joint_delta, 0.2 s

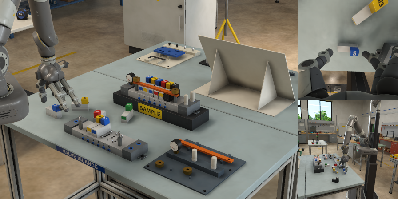R joints -37 36 13 124 -26 26 128, 344 325 68, 0 0 -100, 37 -93 0, 91, tips 0 -59 176, 30 124 157, 0 55 178, -30 124 157. Torso joints 880. Base. Camera -143 -1549 938, 41 81 -42, 89 -46 -2

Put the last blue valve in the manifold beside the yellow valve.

R483532480495500464519480t500508500i500500500m500487500r500500500 B500500500
